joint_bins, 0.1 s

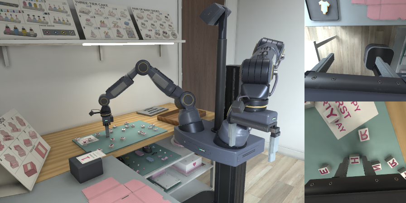R joints 18 40 -14 77 -11 54 -3, 500 -456 830, 0 0 -100, -34 -94 1, 36. L joints 21 14 -3 76 -18 82 -23, 422 463 1051, 0 0 -100, 0 -100 0, 110. Torso joints 468. Base. Camera 965 773 1339, -54 -81 -23, -82 56 -4

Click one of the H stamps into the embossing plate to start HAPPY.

128 128 128 129 128 127 128 0 128 128 128 128 128 128 128 255 128 128 128 128
